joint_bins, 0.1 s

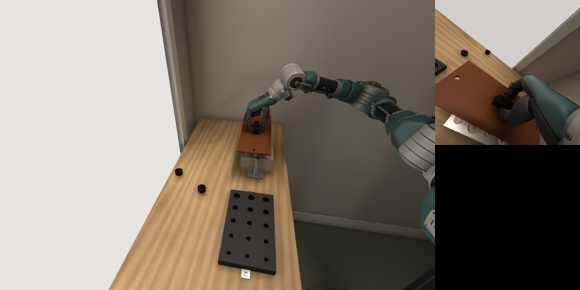R joints 110 99 -94 110 -100 71 -161, 442 -465 1018, -1 0 -100, 99 -13 -1, 17, tips 16 30 124, 24 62 126, 7 61 125, -11 43 56, -22 42 51. Torso joints 638. Base. Camera 545 248 1439, 6 -81 -59, -100 -6 -1

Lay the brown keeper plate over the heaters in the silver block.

127 131 128 127 129 127 125 6 128 128 128 128 128 128 128 128 128 128 128 128 128 128 128 128 128 128 128
